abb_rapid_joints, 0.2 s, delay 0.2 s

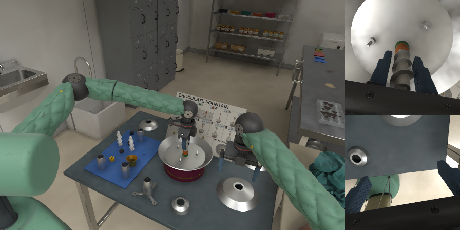R joints 104 80 -82 126 -76 106 -132, 553 -440 273, 0 0 -100, 0 -100 0, 110. L joints 107 8 -106 86 107 -78 -21, 772 -179 150, 0 0 -100, 100 -9 0, 35. Torso joints 480. Base. Camera -77 -417 885, 79 29 -54, 36 -93 3
T_ROB_R: MoveAbsJ [103.5,79.7,-82.1,125.8,-75.8,105.5,-131.8], vmax, fine, tool0;
T_ROB_R: g_MoveTo 110.0;
T_ROB_L: MoveAbsJ [106.9,8.5,-106.1,86.3,107.4,-77.8,-21.3], vmax, fine, tool0;
T_ROB_L: g_MoveTo 34.9;
Set_torso [479.7];
Set_base [0.0,0.0,0.0];

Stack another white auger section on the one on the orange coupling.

T_ROB_L: MoveAbsJ [107.7,8.5,-106.4,86.4,108.3,-77.6,-21.5], vmax, fine, tool0;
T_ROB_L: g_MoveTo 43.7;
